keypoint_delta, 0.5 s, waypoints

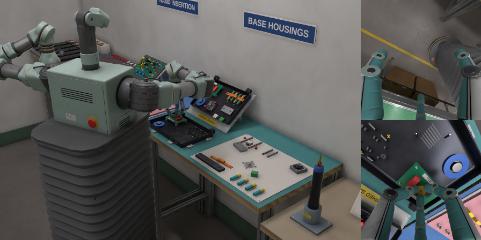R -39 881 1890, 0 100 1, -79 0 61, 16, tips 0 -15 146, 15 7 147, -15 7 147. L -609 670 1815, 0 100 0, 100 0 9, 142, tips 0 82 147, 71 -41 147, -71 -41 147. Base. Camera 1711, -1 44 90, 100 2 0

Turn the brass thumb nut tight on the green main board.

R500496500495500489505500511t500499501i498506501m502500499 L501500500501499498500500502 B500500500
